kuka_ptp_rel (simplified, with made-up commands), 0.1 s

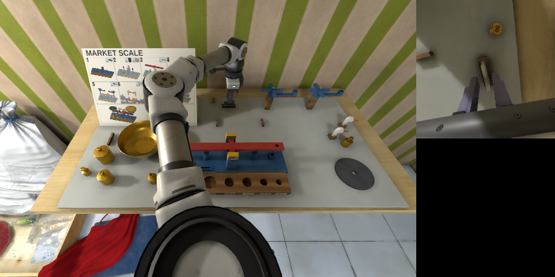R joints -22 97 101 64 80 83 -131, 885 -99 63, 2 1 -100, 100 1 2, 24. Torso joints 652. Base. Head 0 52. Camera 245 0 586, 61 0 -79, 0 -100 0

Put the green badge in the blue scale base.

PTP_REL {A1 0.04, A2 -0.36, A3 0.24, A4 -0.07, A5 0.20, A6 -0.37, A7 0.02}
